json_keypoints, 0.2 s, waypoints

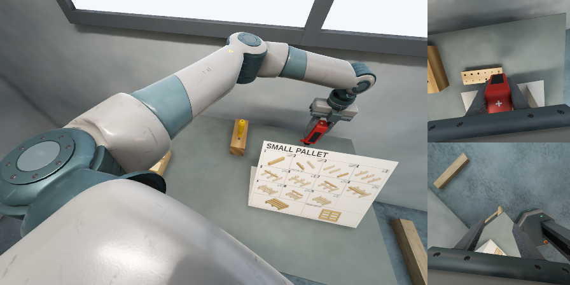R 418 -543 341, 0 0 -100, -91 40 0, 73. L 703 -23 190, 0 0 -100, 41 -91 0, 42. Base. Head 37 54. Camera 114 41 729, 47 36 -81, 61 -80 0
{"right": {"points": [418.6, -543.5, 461.3, 460.8, -561.6, 341.1, 376.1, -524.1, 341.4]}, "left": {"points": [703.6, -23.6, 310.3, 716.0, -51.5, 190.3, 690.5, 4.8, 190.4]}, "base": [0.0, 0.0, 0.000], "head": [0.650, 0.939]}

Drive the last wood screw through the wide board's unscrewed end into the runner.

{"right": {"points": [418.2, -543.2, 461.7, 460.5, -561.6, 341.6, 375.8, -524.1, 341.8]}, "left": {"points": [703.5, -23.3, 329.5, 714.0, -46.8, 209.5, 692.7, 0.4, 209.6]}}
